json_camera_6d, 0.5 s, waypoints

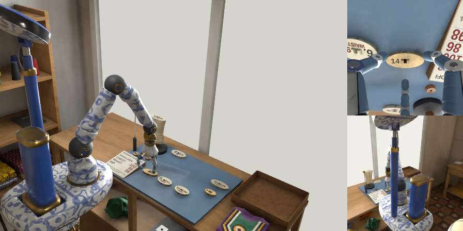R -134 288 1832, -4 90 43, -52 -39 76, 78, tips 0 -47 146, 41 24 147, -41 24 147. Base. Camera 1960, 4 -90 -43
{"arm": {"position": [-0.134, 0.288, 1.832], "rotation": [-0.851, 0.196, -0.487, -0.523, -0.390, 0.758], "gripper": 0.078, "thumb": [0.000, -0.047, 0.146], "index": [0.041, 0.024, 0.147], "middle": [-0.041, 0.024, 0.147]}, "base": [0.000, 0.000, 0.000]}

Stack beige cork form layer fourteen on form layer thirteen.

{"arm": {"position": [-0.134, 0.295, 1.835], "rotation": [-0.855, 0.196, -0.481, -0.518, -0.386, 0.763], "gripper": 0.072, "thumb": [0.000, -0.043, 0.146], "index": [0.038, 0.022, 0.147], "middle": [-0.038, 0.021, 0.147]}, "base": [0.000, 0.000, 0.000]}
